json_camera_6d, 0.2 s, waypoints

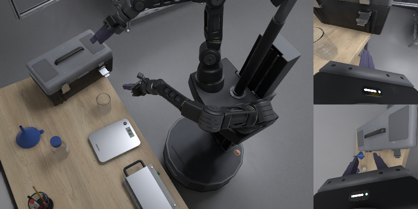R -274 -294 1360, -75 54 38, 36 -15 92, 54. L -169 -97 1607, -73 -6 69, 60 -55 59, 0. Camera 2283, 8 -51 -86
{"right": {"position": [-0.274, -0.294, 1.360], "rotation": [-0.558, -0.825, 0.087, 0.364, -0.149, 0.919], "gripper": 0.054}, "left": {"position": [-0.169, -0.097, 1.607], "rotation": [-0.343, -0.835, -0.431, 0.597, -0.548, 0.586], "gripper": 0.000}}

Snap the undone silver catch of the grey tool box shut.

{"right": {"position": [-0.296, -0.284, 1.358], "rotation": [-0.617, -0.786, -0.052, 0.287, -0.285, 0.915], "gripper": 0.051}, "left": {"position": [-0.191, -0.114, 1.605], "rotation": [-0.405, -0.748, -0.526, 0.506, -0.662, 0.553], "gripper": 0.000}}
